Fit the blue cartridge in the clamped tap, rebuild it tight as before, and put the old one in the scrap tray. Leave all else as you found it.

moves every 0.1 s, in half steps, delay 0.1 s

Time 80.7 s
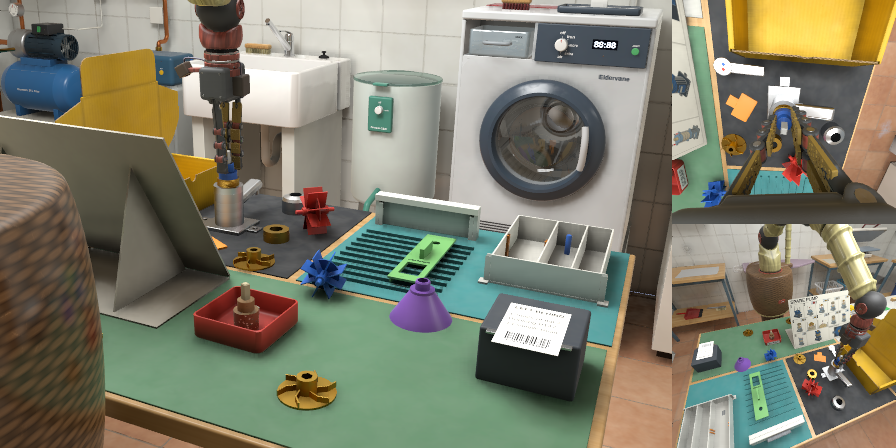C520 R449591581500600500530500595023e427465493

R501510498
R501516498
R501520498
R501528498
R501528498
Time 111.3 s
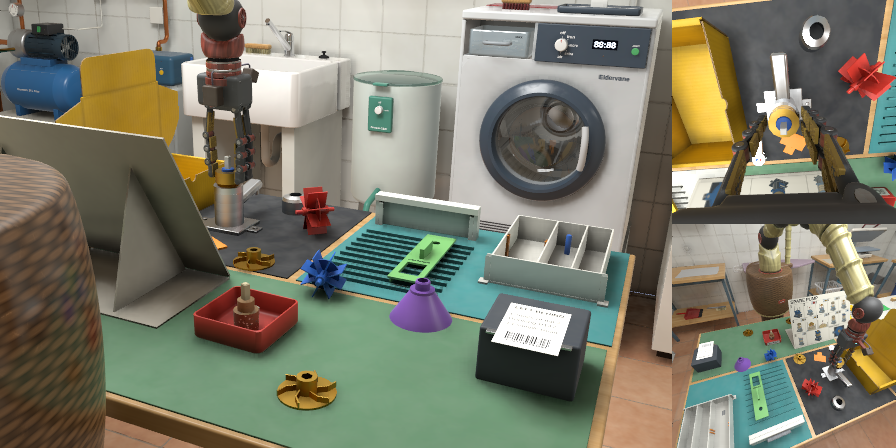C520 R450595581500600500589500455053e428468494

R501498498500500500490
R501498498500500500490
R501498498500500500490
R501498498500510500500
R501498498500550500500
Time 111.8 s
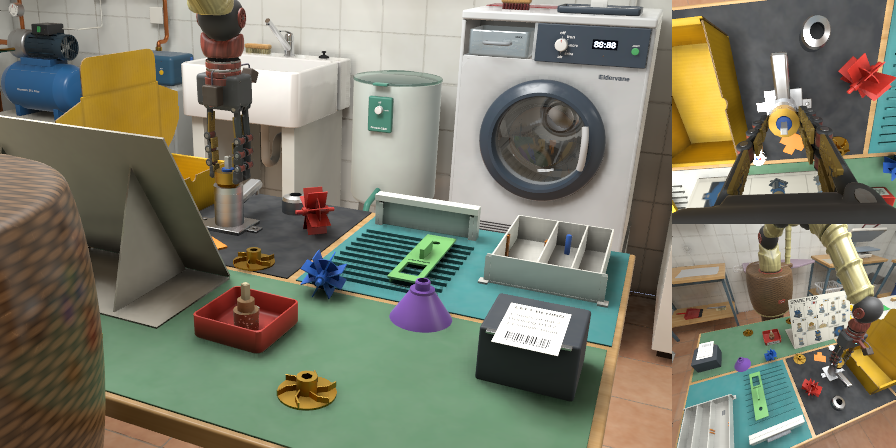C520 R450595581500600500589500455048e428468494

R501498498500596502500
R501498498500620502500
R501498498502624501500
R500498498502626501500
R500498498503626503500
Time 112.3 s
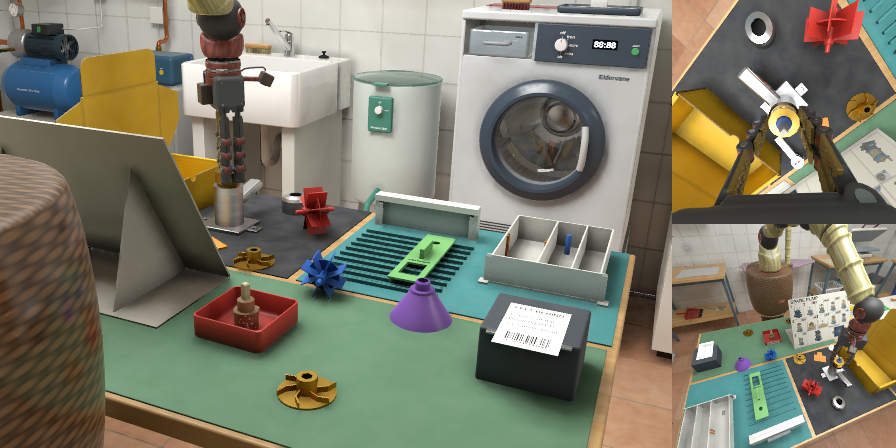C520 R450595581501600499520499402048e428469495

R500498498505626503500
R501498498504626501500
R501498498502626501500
R500498498502626501500
R500496498502626501500
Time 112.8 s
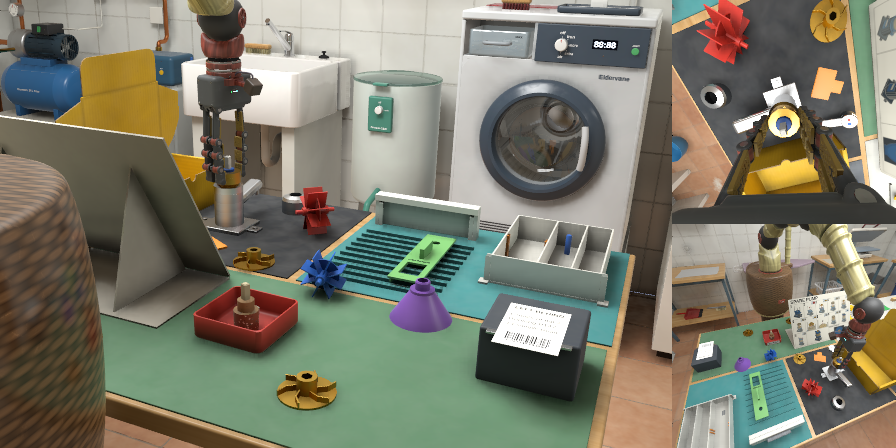C520 R450595581500600499428499431048e428469495

R500496498502626501500
R500496498502624501500
R501496498502624501500
R502498500502626501500
R502498500502626501500
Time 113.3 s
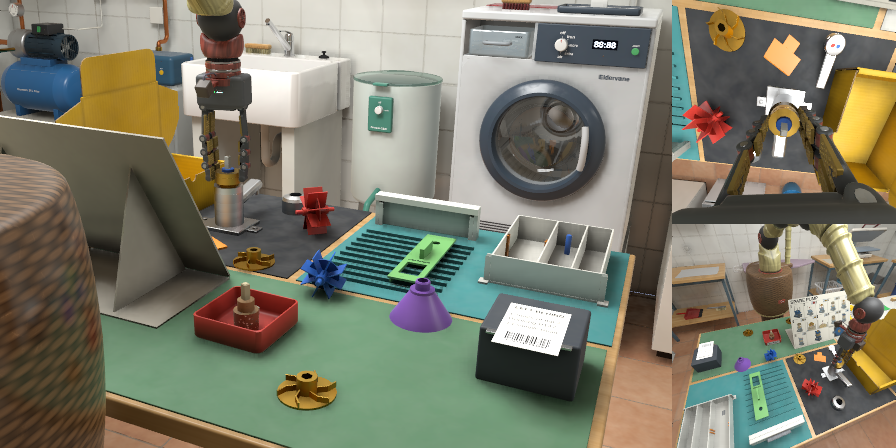C520 R450595581500600499411501545048e428469495

R502496500504626501500
R501496498504626501500
R501496498505626503500
R501498498505626503500
R501496498504626501500
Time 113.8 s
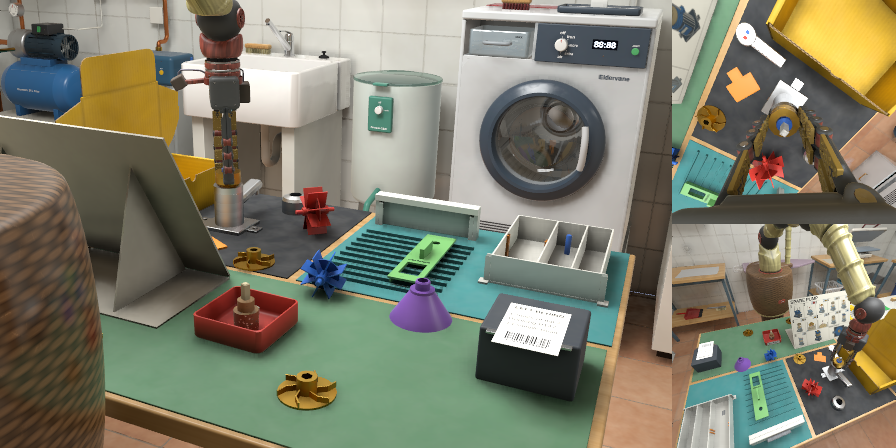C520 R449595581500600499492502600048e428469495

R501496498504626501500
R501496498504626501500
R501496498504624499500
R501496498502624500500
R501496498502618500500
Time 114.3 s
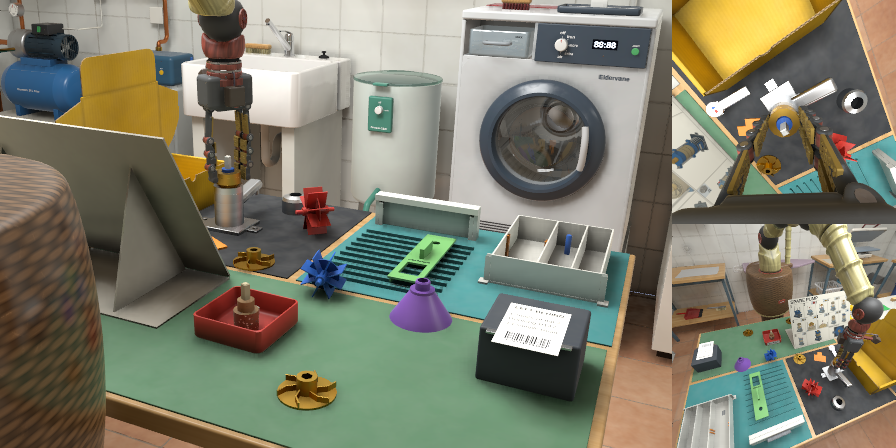C520 R450595581499600500586501551048e428468494

R501496498502576500500
R501496498500530500500
hold
hold
R501496498502500500510
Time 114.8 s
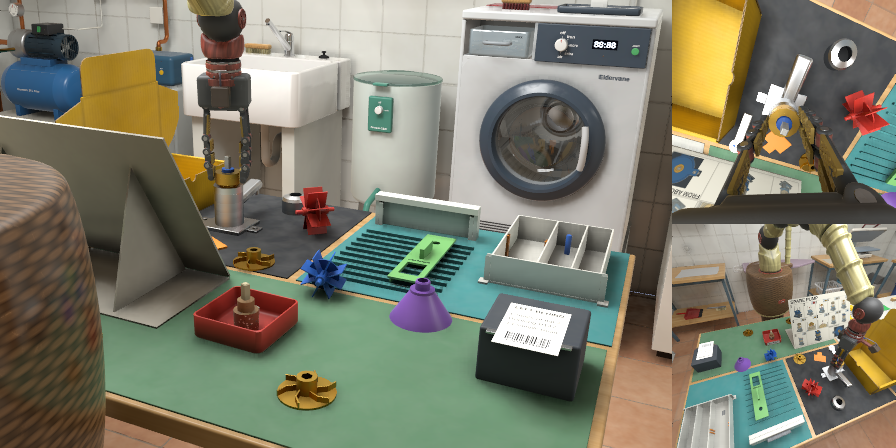C520 R450596581500600500600500497048e428468494

hold
hold
hold
hold
hold
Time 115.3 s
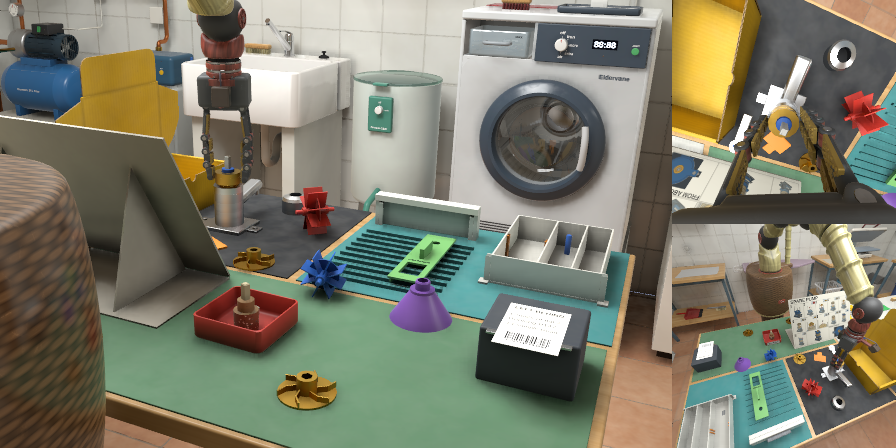C520 R450595581500600500600500497058e428468494

R499496496500492500500
R499496496500450500500
R499498496500404498500
R501498498500380498500
R501496498498376499500
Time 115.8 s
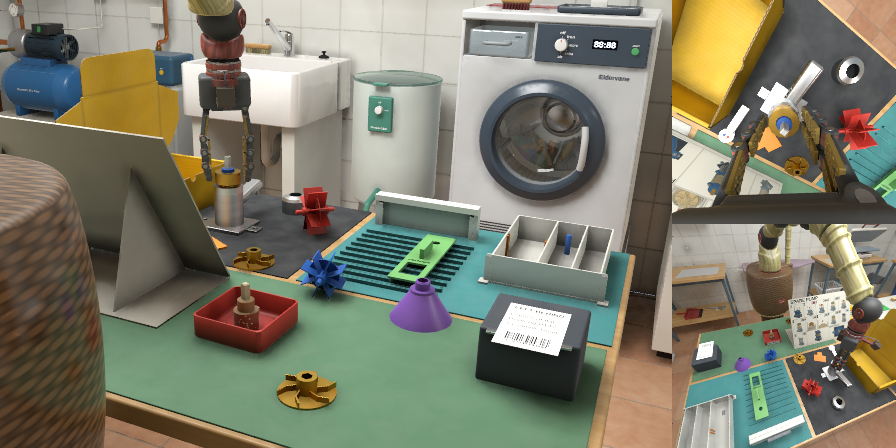C520 R450596581500600500595500530058e428468494

R501496498498374499500
R499496496500374498500
R499496496500374498500
R501494498500374498500
R501496498500374498500
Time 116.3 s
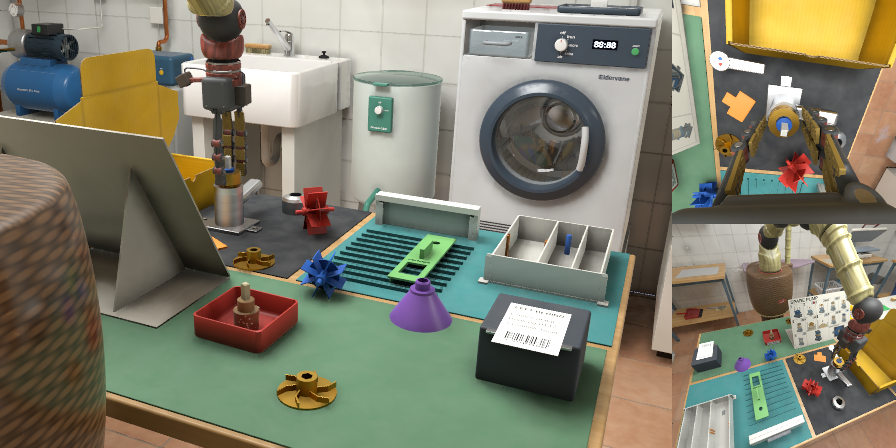C520 R450595581500600500503500600058e428468494

R501498498500376498500
R501498496500376498500
R501496496500374498500
R501496496500374498500
R500496498498376499500
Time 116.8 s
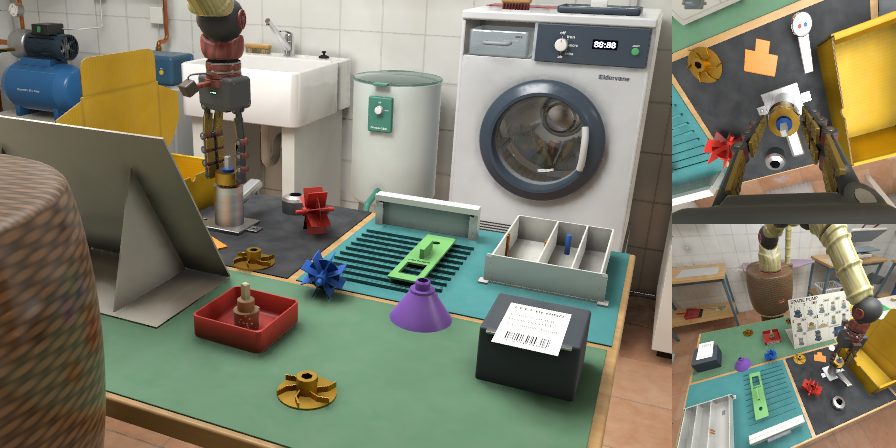C520 R450596581500600500417500555058e428468494

R500496498498376499500
R500496498500374498500
R501496496500374498500
R501496496500374498500
R501496498500376498500
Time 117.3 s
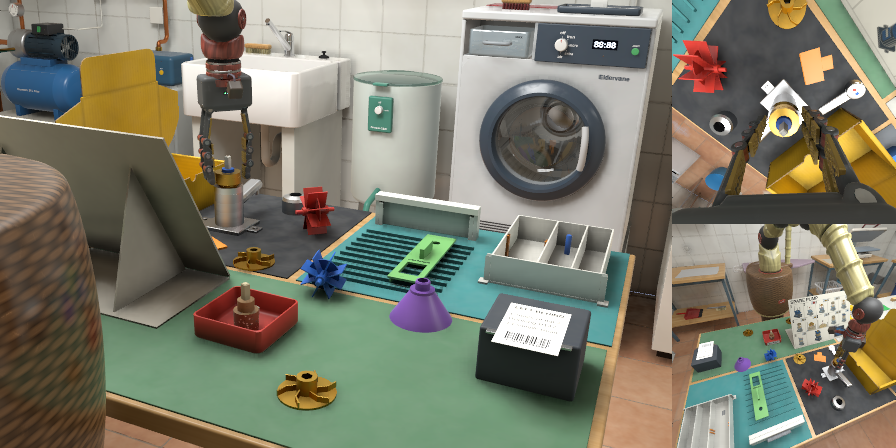C520 R450596581500600500414500449058e428468494

R501496498500376498500
R500496498500374498500
R500496498500374498500
R500496498500374498500
R501496496500374498500
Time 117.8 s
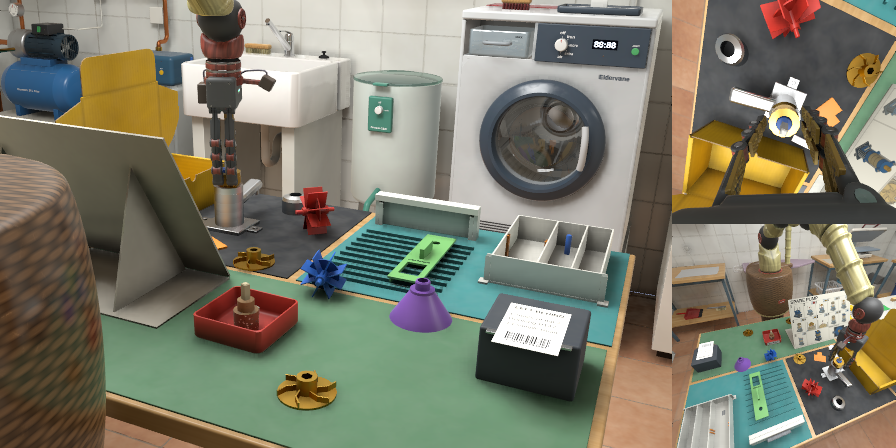C520 R450596581500600500520500402058e428468494

R501496496500376498500
R501496496500384498460
R500496498500424500460
R500498498500470500460
hold
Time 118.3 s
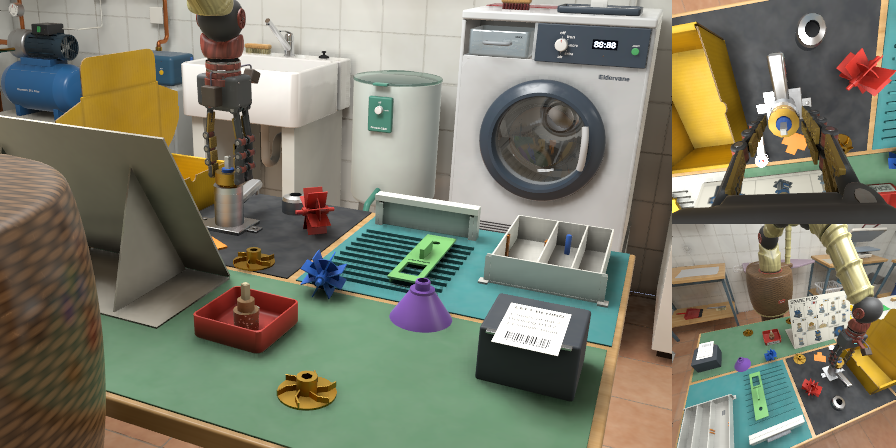C520 R450595581500600500589500455058e428468494

hold
R501494496500500500460
R501496496500500500460
R501496496500500500490
R501496496500500500490
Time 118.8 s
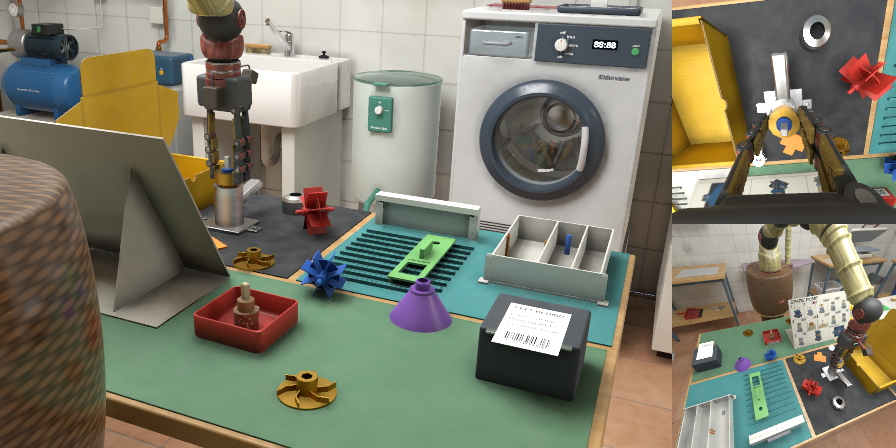C520 R450596581500600500589500455048e428468494

R501496496500500500490
R501496496500508500500
R501496496500550502500
R501496496500596502500
R501496496500620502500
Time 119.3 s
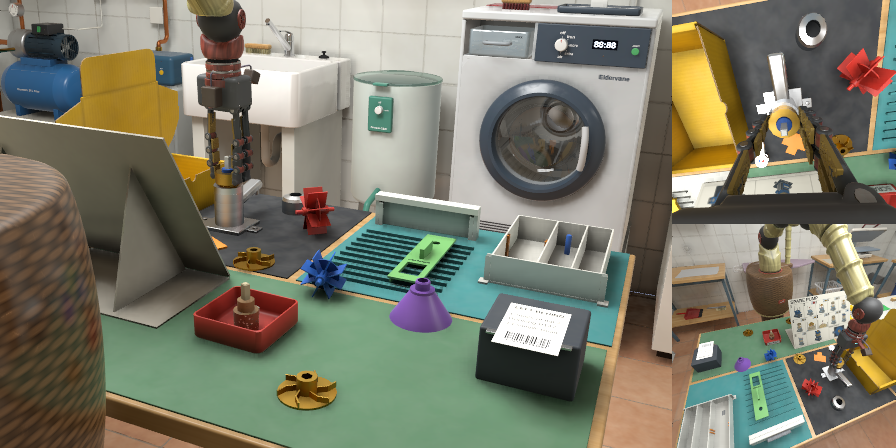C520 R450596581500600500582500443048e428468494

R499496496503626503500
R499496496503626503500
R499496496503626503500
R500496498503626503500
R500496498502626501500
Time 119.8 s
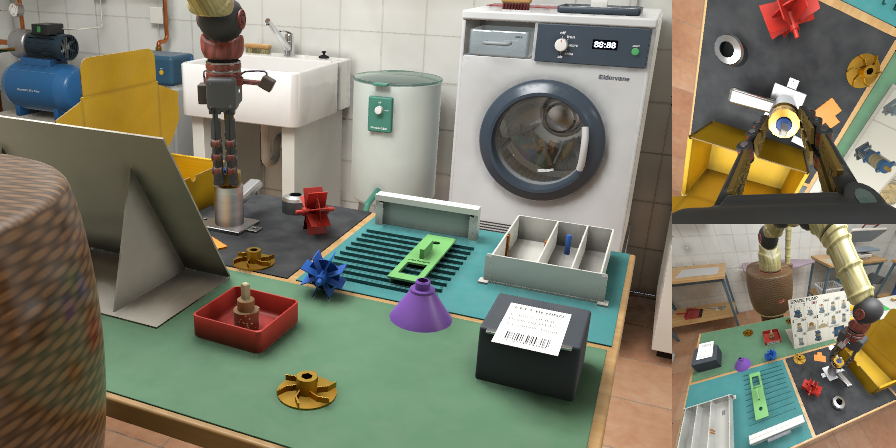C520 R450596581500600499475499403048e428469494

R500496498502626501500
R500496498502626501500
R500494498504626501500
R500494500502624501500
R500494500502624501500
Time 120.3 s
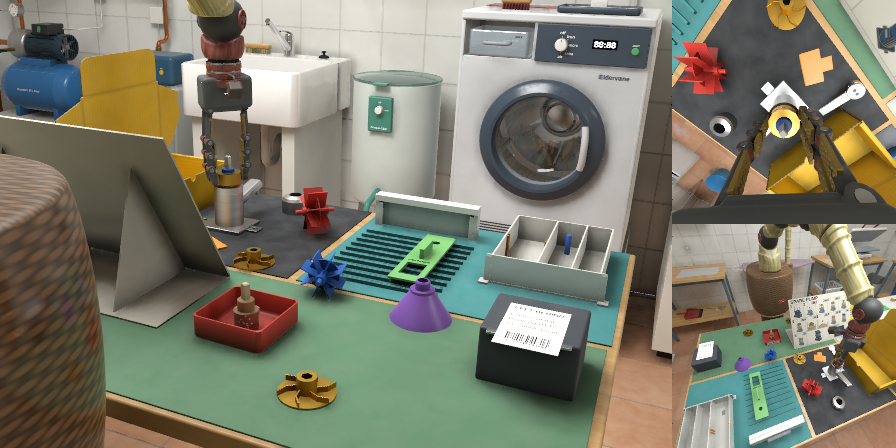C520 R450596581500600499402500481048e428469494

R500494500502626501500
R500494500502626501500
R502494500503626503500
R502494500505626503500
R502494500504618501500
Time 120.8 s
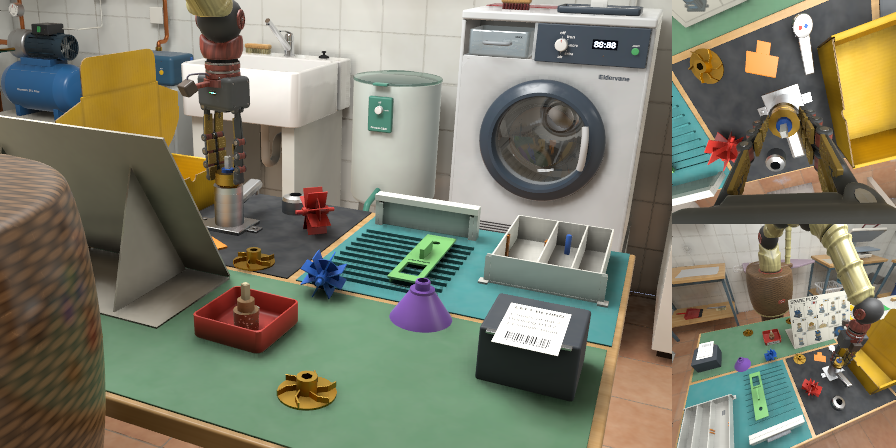C520 R449596581500600499440501580048e428469495

R502496500504576501500
hold
hold
hold
R502494500502500500510
hold
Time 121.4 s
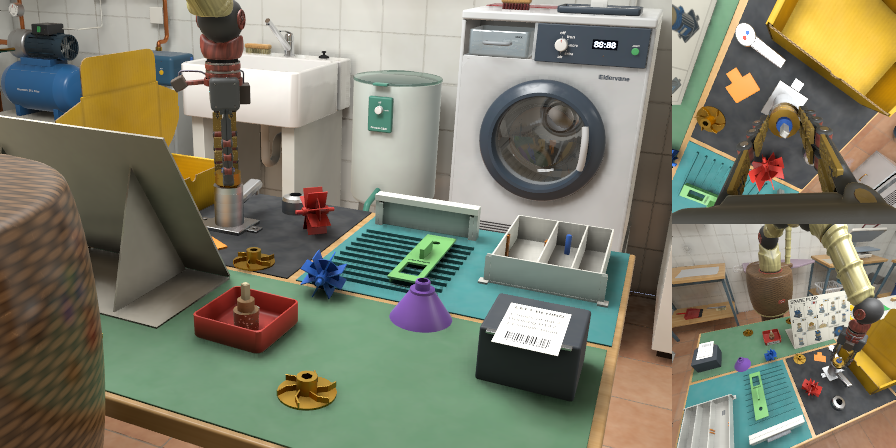C520 R449596581500600499481501598048e428469495

hold
hold
R501496496
R501498494
R501498496502472500500
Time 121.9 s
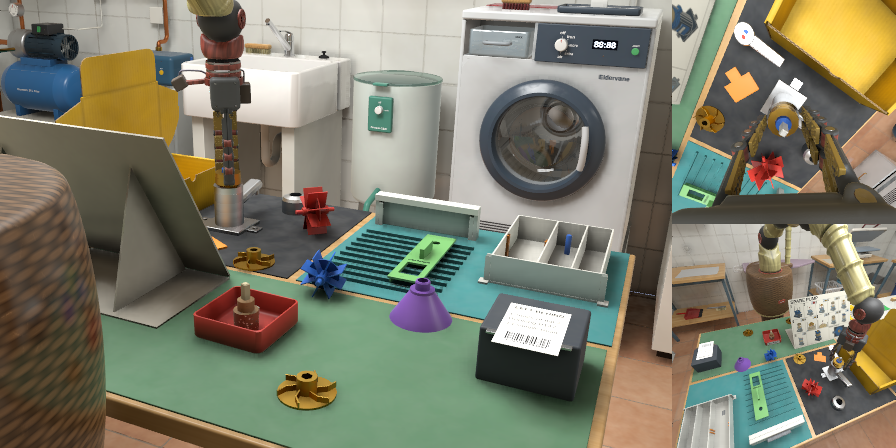C520 R450596581501600499481501598058e428469494

R501498496500424500500
R501496498500390500500
R501496498500376498500
R500496498500374498500
R499496496500374498500
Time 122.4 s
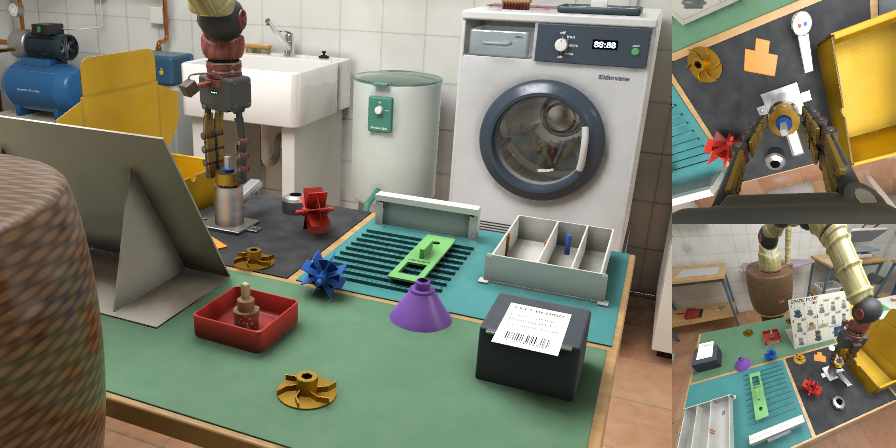C520 R450596581500600500411500546058e428468494

R499496496500376498500
R501496496500376498500
R501498498500374498500
R501498498500374498500
R500496498500374498500
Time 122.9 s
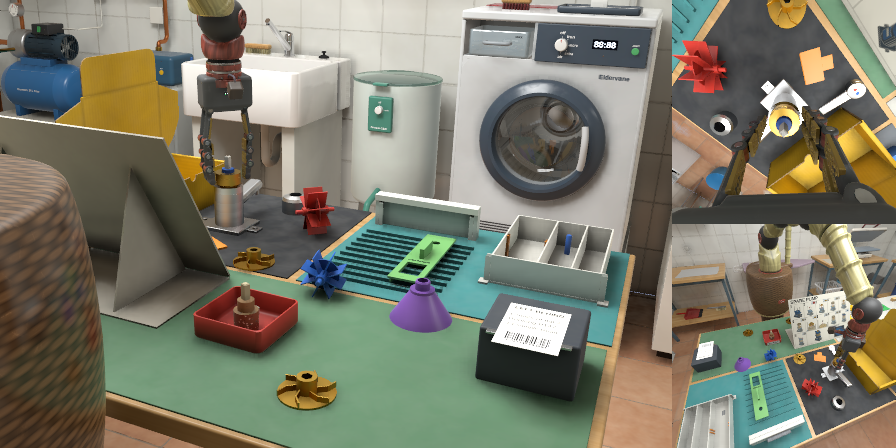C520 R450596581500600500420500440058e428468494

R499496496500374498500
R501496498500374498500
R501496496499376496500
R501496498500376498500
R500496498500374498500
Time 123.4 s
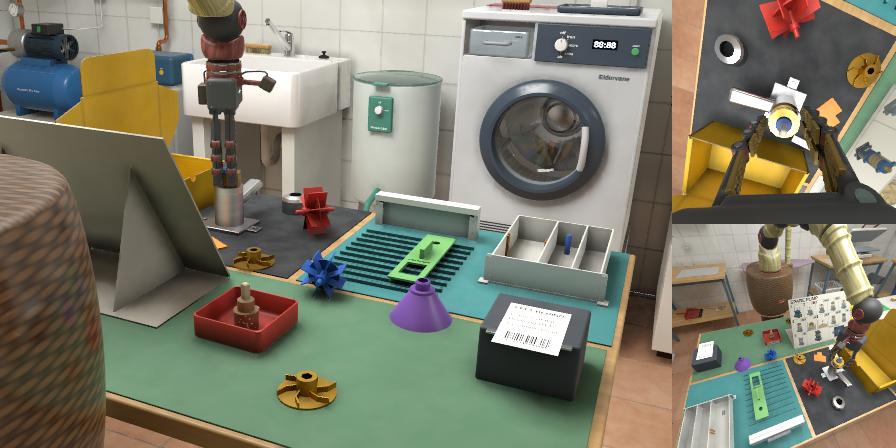C520 R450596581500600500520500402058e428468494

R501496498500374498500
R500496498500374498500
R499496496500402498460
R499496496500450500460
R501496496500486500460
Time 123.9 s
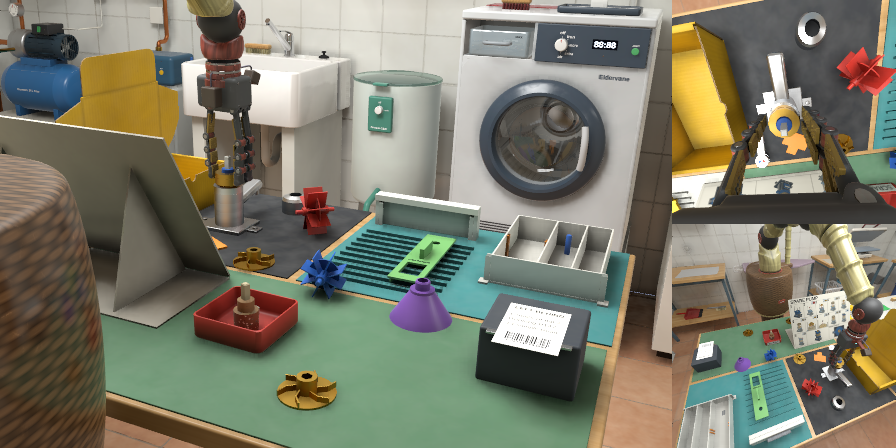C520 R450596581500600500588500453058e428469494

R501496498
R501496498500500500460
R501496498500500500490
R501496498500502500490
R501496498500502500490
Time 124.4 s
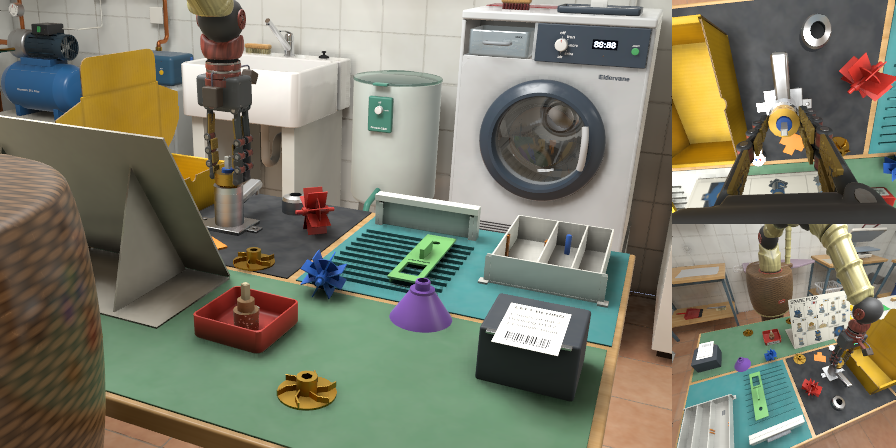C520 R450596581500600500589500455048e428469494

hold
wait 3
R501496498502548500500
R501496498502596501500
R501496498502618501500
R501496498503620503500
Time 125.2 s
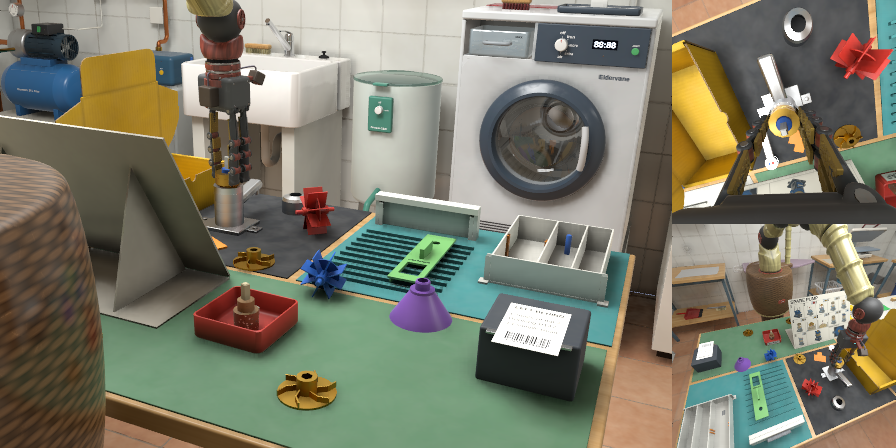C520 R450596581501600499562499421048e428469495

R501496498503620503500
R501496498503622503500
R501496498502622501500
R501496498504622501500
R500496498504620501500
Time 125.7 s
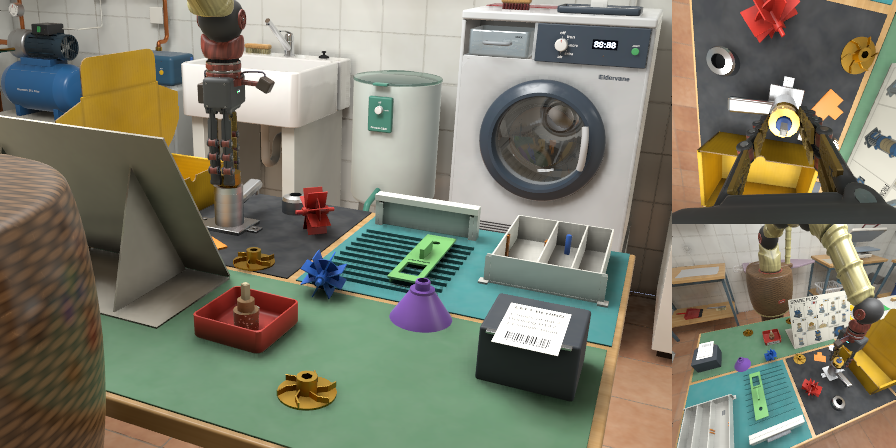C520 R450596581500600499460499409048e428469495

R500496498504620501500
R500496498504620501500
R500496498502622501500
R501496498502622501500
R501496498502620501500
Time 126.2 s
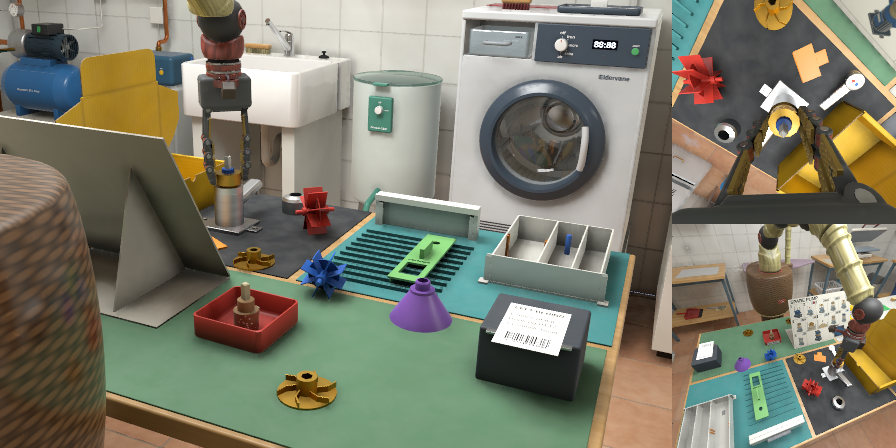C520 R450596581500600499402500482048e428469495

R501496498502620501500
R501496498502622501500
R501496498505622503500
R501496498505620503500
R501496498505620503500
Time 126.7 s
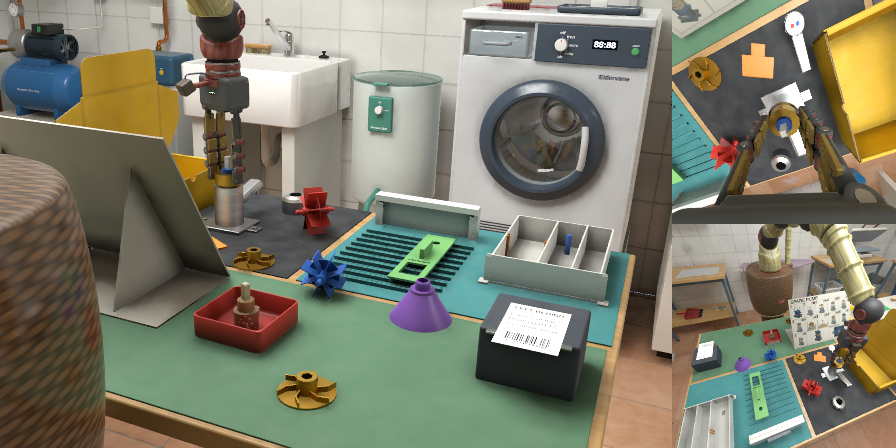C520 R450596581501600499447501585048e428469495

R501496498504622501500
R501496498504622501500
R501496498504618501500
R501496498504608501500
R501496498504598499500
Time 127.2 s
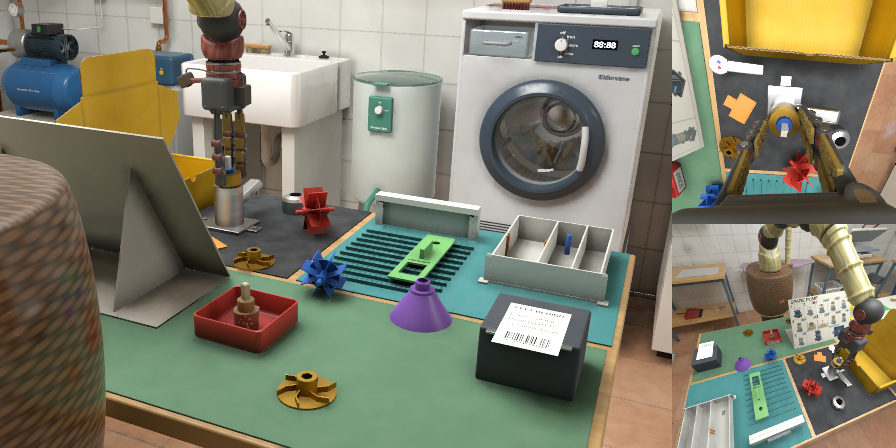C520 R449596581500600498548502587048e428469495

R501496498504582499500
R501496498504570499500
R501496498504556499500
R501496498501548498500
R501496498500542498500
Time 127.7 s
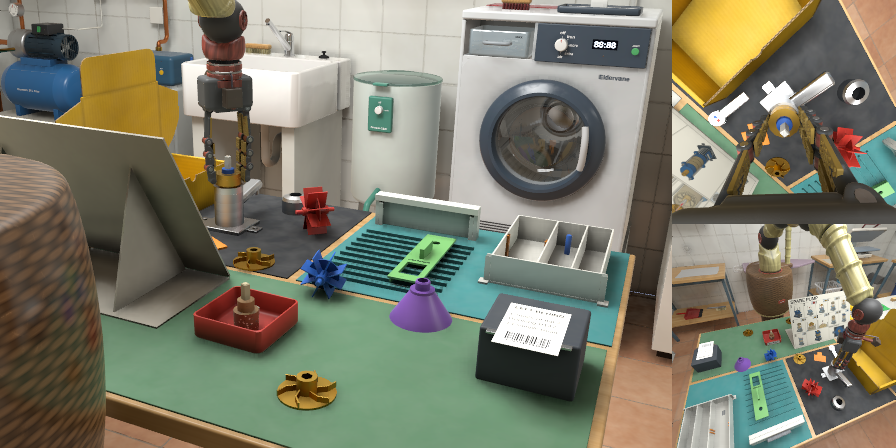C520 R450596581500600500591500541048e428469494

R501496498500538500500
R501496498500534502500
R501496498502528500500
R501496498502518500500
hold
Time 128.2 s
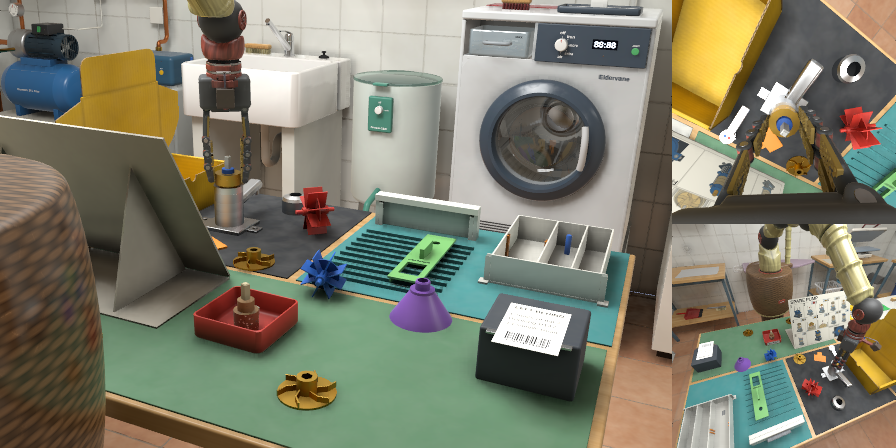C520 R449596581500600500599500514048e428469494

hold
R501496496500502500518
hold
hold
hold
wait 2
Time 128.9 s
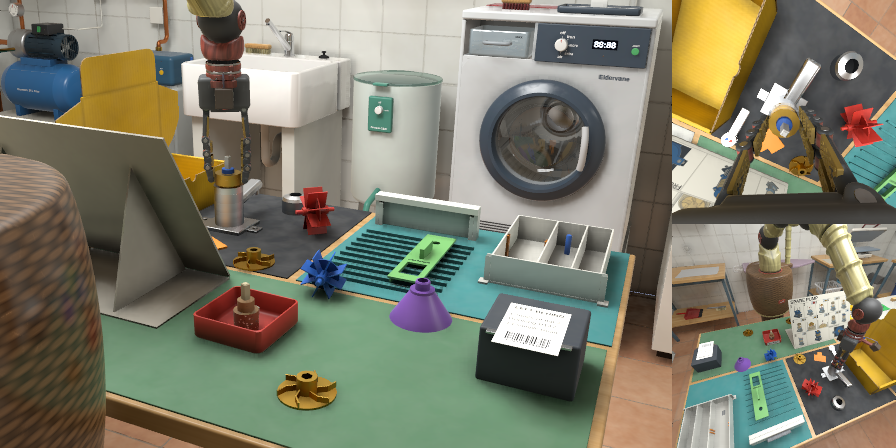C520 R450596581500600500599500513054e428468494

hold
hold
R501494498
R501478498
R501456498
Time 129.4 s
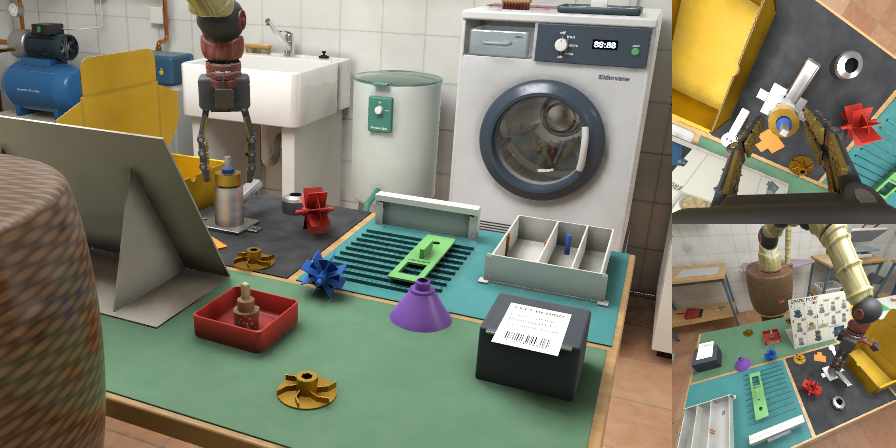C520 R450596581500600500599500512066e428468494

R500428498500498500500
R501416498500490500500
R509428502501454498500
R516454508501418494518
R519478512500396492500
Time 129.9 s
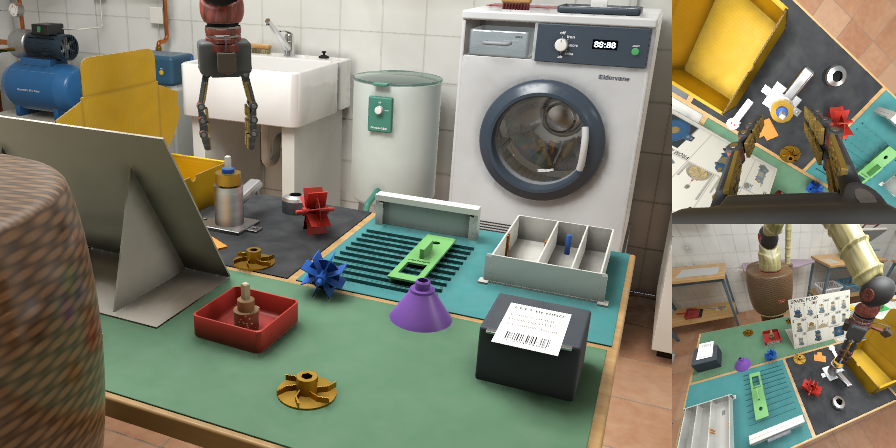C520 R451579582502600502591498542066e427458491

R520490514502392491500
R521494511502392491500
R521492511502392489500
R521494511499392488500
R519496512499392486500
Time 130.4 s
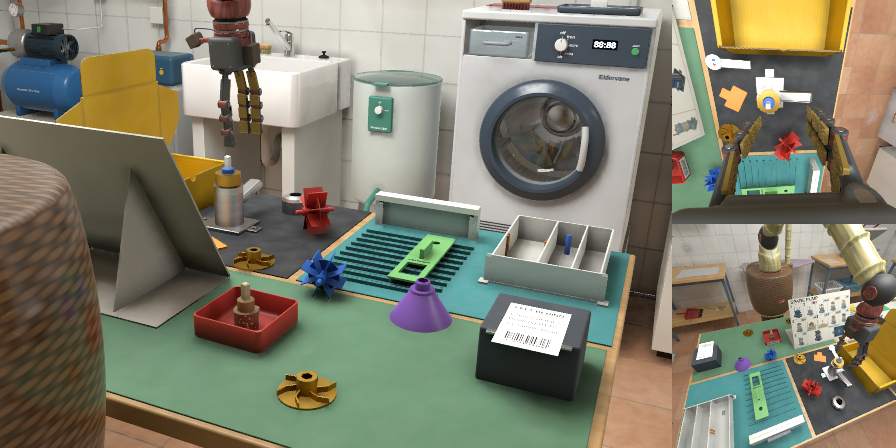C520 R456578586505600506516493598082e429459491

R520498514499394486500
R520498514496394484500
R519498512496392482500
R519498512496392482500
R519496512494394483500
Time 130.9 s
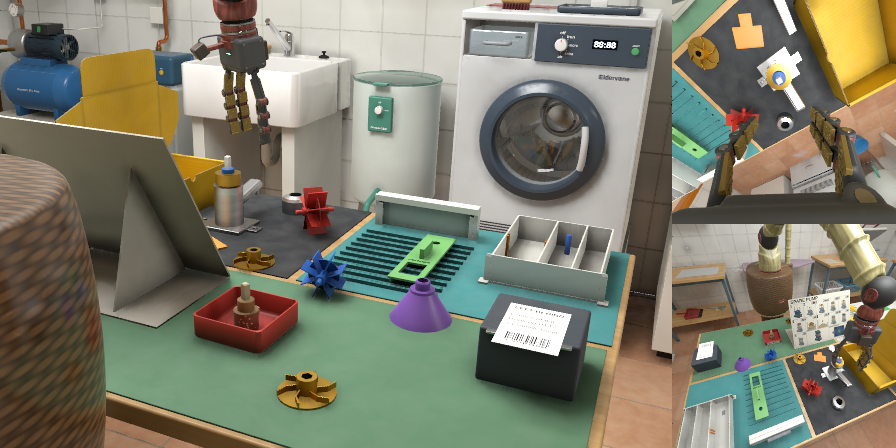C520 R461578591509599511428499569084e430460492

R519496512493394481500
R519496512493394479500
R519498512491394478500
R521496511491394478500
R519498512491396478500
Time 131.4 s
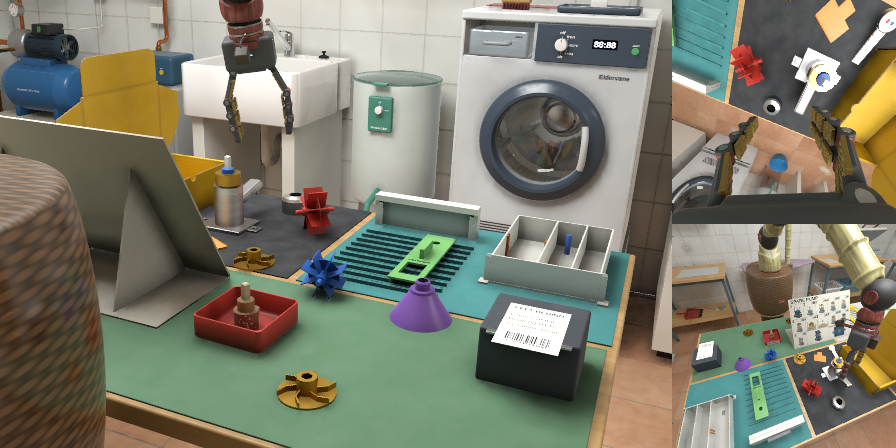C520 R466578594513598514402515490084e431462492

R519496512490396476500
R519498512488396474500
R522500513488396474500
R519502512485396473500
R519506512485396471500
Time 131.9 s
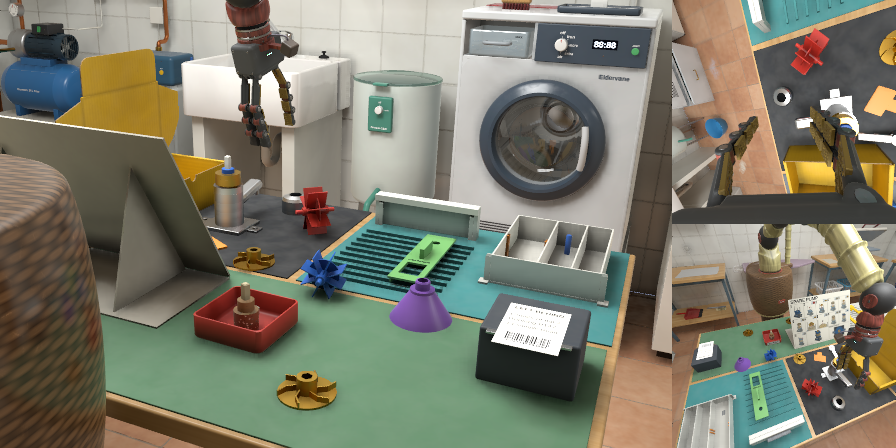C520 R471579598517597519455525414084e432465493

R519506512485396471500
R519512512483398471500
R519520512483400469500
R517538512483406471500
R514556509484418475500
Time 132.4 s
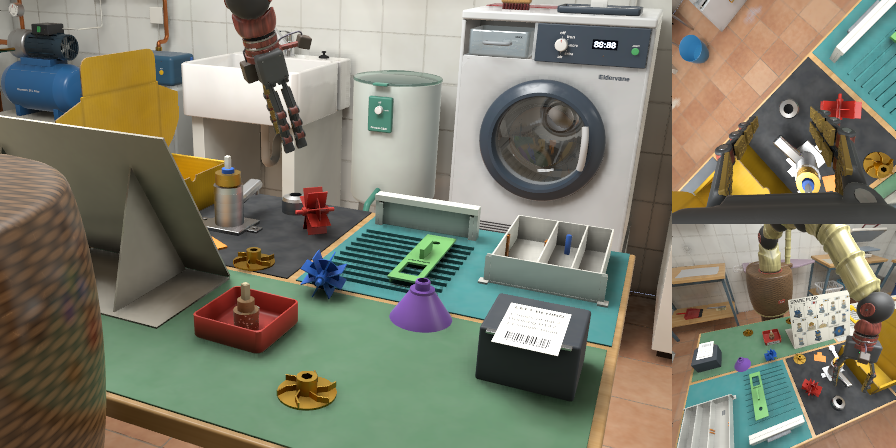C520 R477585603522595523554508416084e434472495

R509572504490448484500
R502576500
R499564496
R499540496
R499516496502500500500
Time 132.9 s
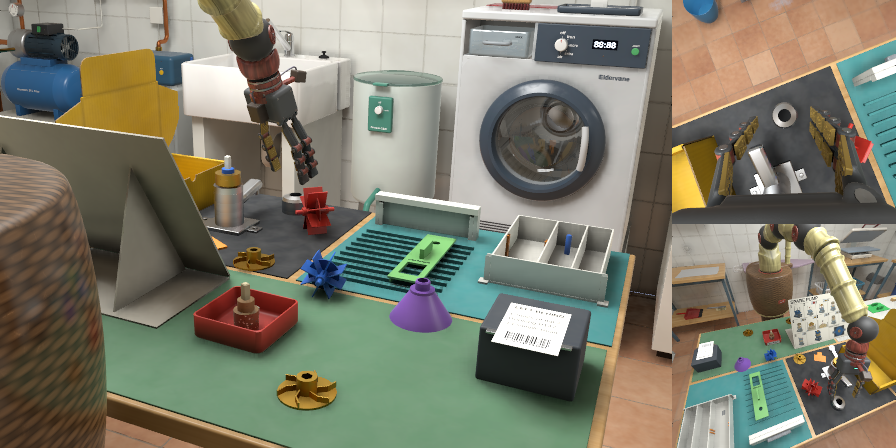C520 R478602604523594524572500431084e435485498

hold
hold
hold
hold
hold
